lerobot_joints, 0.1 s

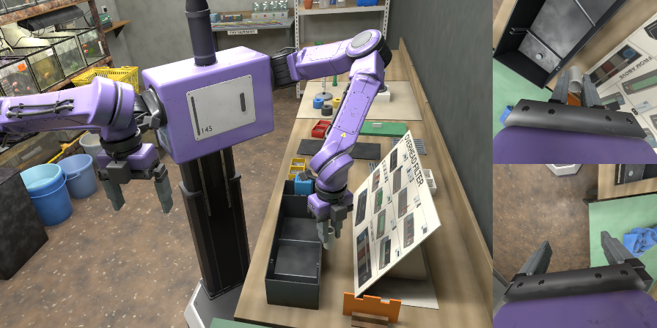R joints 155 71 46 119 73 121 -139, 401 -313 377, 0 0 -100, 64 76 0, 94. L joints 112 22 53 96 -50 -73 76, 497 78 157, 0 1 -100, 13 99 1, 26. Torso joints 835. Base. Camera 1000 -365 791, -77 36 -53, 48 87 -10
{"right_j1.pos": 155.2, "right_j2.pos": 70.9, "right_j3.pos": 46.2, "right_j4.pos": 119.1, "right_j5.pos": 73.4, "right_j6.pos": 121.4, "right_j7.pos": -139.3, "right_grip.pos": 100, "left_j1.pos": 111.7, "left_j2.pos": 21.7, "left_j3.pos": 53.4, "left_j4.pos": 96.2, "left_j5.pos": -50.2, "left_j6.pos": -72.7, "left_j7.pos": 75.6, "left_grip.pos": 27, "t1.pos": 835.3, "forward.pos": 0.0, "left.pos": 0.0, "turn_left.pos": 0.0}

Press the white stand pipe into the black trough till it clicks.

{"right_j1.pos": 155.2, "right_j2.pos": 70.9, "right_j3.pos": 46.2, "right_j4.pos": 119.1, "right_j5.pos": 73.4, "right_j6.pos": 121.4, "right_j7.pos": -139.3, "right_grip.pos": 100, "left_j1.pos": 112.0, "left_j2.pos": 22.0, "left_j3.pos": 53.3, "left_j4.pos": 96.7, "left_j5.pos": -50.4, "left_j6.pos": -72.5, "left_j7.pos": 75.7, "left_grip.pos": 17, "t1.pos": 835.3, "forward.pos": 0.0, "left.pos": 0.0, "turn_left.pos": -1.0}
